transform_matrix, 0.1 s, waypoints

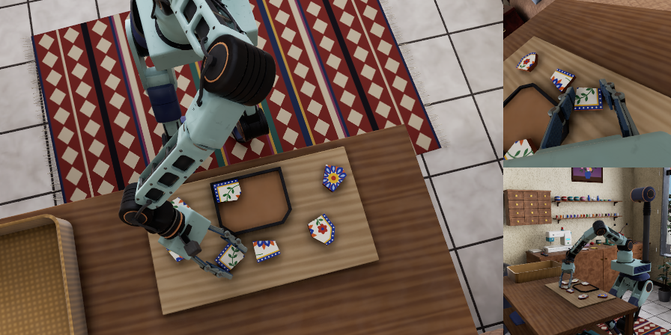R 604 -47 43, 53 51 -68, 70 -71 1, 57. Camera 638 -12 1062, -23 7 -97, 27 96 1
matrix: 0.480 0.703 0.526 0.604 0.485 -0.712 0.508 -0.047 0.731 0.011 -0.682 0.043; gripper: 0.057

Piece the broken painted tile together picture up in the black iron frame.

matrix: 0.485 0.703 0.521 0.604 0.478 -0.711 0.515 -0.047 0.733 -0.001 -0.681 0.058; gripper: 0.043
